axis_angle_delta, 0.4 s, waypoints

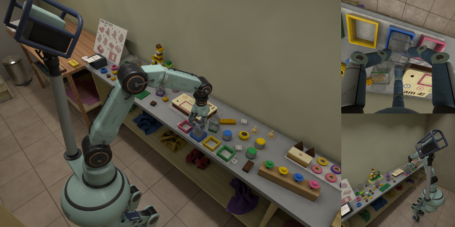R 482 -137 110, 0 2 -100, 18 98 2, 34, tips 0 -21 146, 24 15 145, -22 14 145. Base. Camera -186 -741 1001, 46 58 -67, 76 -65 -5

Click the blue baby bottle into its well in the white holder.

position: 0.1 0.0 0.1; rotation: -0.86 -0.13 0.50 0.2; gripper: 1.9; thumb: 0.0 1.8 -0.8; index: -2.4 -1.5 -1.1; middle: 2.2 -1.4 -1.2
